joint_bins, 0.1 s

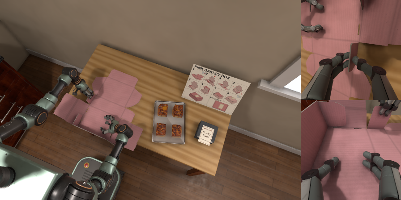R joints 6 -3 72 52 -77 -13, 454 -29 821, 9 80 -60, 99 -3 11, 58, tips 0 -39 145, 12 38 146, -12 36 146. L joints 40 -1 44 21 -92 -90, 581 137 874, -13 -37 -92, -1 93 -37, 2, tips 0 12 145, 12 -7 147, -12 -7 147. Torso joints 823. Base. Camera 213 -458 2208, 35 14 -93, 38 -93 1

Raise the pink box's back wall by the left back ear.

128 128 128 128 128 128 133 128 128 128 128 128 128 128 128 128 114 128 153 128 124 130 0 128 124 126 128 130 127 128 131 127 128 128 128 128
